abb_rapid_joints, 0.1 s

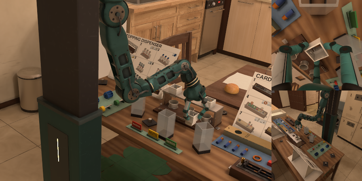R joints 21 9 103 -25 -80 -143, 438 -187 105, 1 0 -100, -49 87 -1, 51, tips 0 -35 152, 27 15 151, -31 18 152. Torso joints 725. Base. Camera -810 -867 883, 70 57 -43, 65 -76 6
MoveAbsJ [21.1,9.4,102.9,-24.8,-79.9,-142.9], vmax, fine, tool0;
g_MoveTo 51.1;
Set_thumb [0.0,-34.8,151.9];
Set_index [26.7,15.4,150.7];
Set_middle [-31.1,17.9,152.1];
Set_torso [725.3];
Set_base [0.0,0.0,0.0];

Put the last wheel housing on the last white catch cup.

MoveAbsJ [15.8,15.8,103.6,-27.1,-88.6,-141.9], vmax, fine, tool0;
g_MoveTo 36.3;
Set_thumb [0.0,-23.1,148.3];
Set_index [17.7,10.4,147.6];
Set_middle [-15.0,8.5,145.8];
